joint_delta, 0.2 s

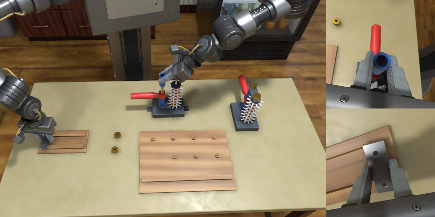R joints 92 64 -123 114 -61 -12 -22, 395 -434 783, 0 0 -100, -35 -94 0, 27. L joints 97 34 -109 125 -32 13 -109, 367 34 955, -27 -65 -71, -92 38 0, 20. Torso joints 707. Base. Camera 1020 -176 1672, -57 19 -80, 29 96 2

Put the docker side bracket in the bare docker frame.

R500499500499500501500475 L486499494495502491486480 B500500500
